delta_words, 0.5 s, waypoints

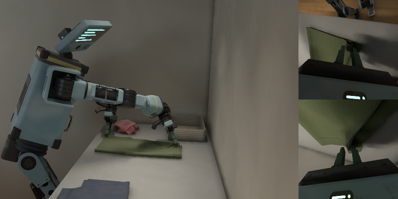R 169 641 1983, 39 80 -45, 7 46 88, 21. L -238 646 2143, -8 86 -50, 14 50 85, 21. Base. Camera 682, 1 20 98, 100 -3 0

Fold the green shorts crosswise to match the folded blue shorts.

R up 8 away 11 tipaway 2 open 17 L up 8 away 15 tipaway 1 open 17 B500500500
